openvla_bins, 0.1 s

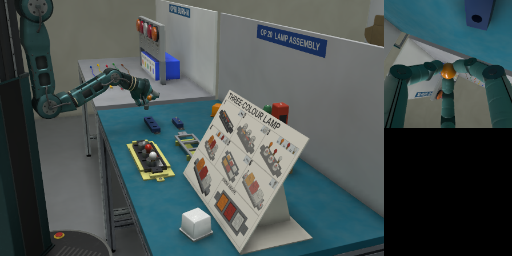R -186 -132 1778, 23 26 94, -96 -8 26, 18, tips 0 -17 151, 16 9 152, -15 9 151. Base. Camera 608, 1 -94 -35

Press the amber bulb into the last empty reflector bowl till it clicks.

132 123 124 146 134 141 6 128 128 128 128 128 128 128 128 128 128 128 128
